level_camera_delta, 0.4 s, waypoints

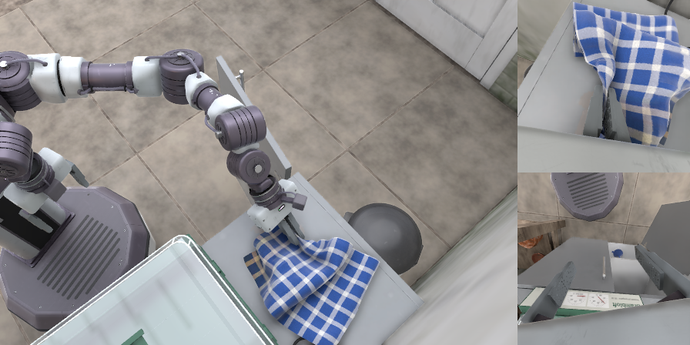R -413 838 344, 0 100 0, 50 0 87, 104. L 78 950 295, 48 73 -49, -71 0 -71, 6. Camera 1757, -1 90 44, 100 1 0

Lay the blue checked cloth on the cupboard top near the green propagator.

R500499501500500500500 L470502543501500501499
